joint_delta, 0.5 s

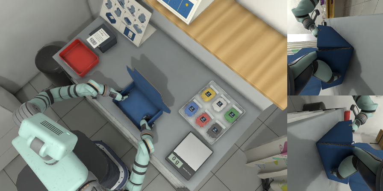R joints 18 16 -12 121 57 -79 -44, 492 -110 29, 70 -3 -72, 12 99 8, 3, tips 6 30 103, 16 45 102, 4 47 104. L joints 24 32 -23 120 57 -68 -36, 495 105 27, 69 0 -72, -9 99 -8, 4, tips 8 -29 103, 14 -44 103, 1 -46 105. Torso joints 209. Base. Camera 256 -369 1511, 20 25 -95, 73 -68 -3

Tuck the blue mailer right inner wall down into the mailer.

R506503499502503488516497t510526488i501491495m500492496 L506502499501505489513497t508471486i502512494m503511494 T498 B500500500
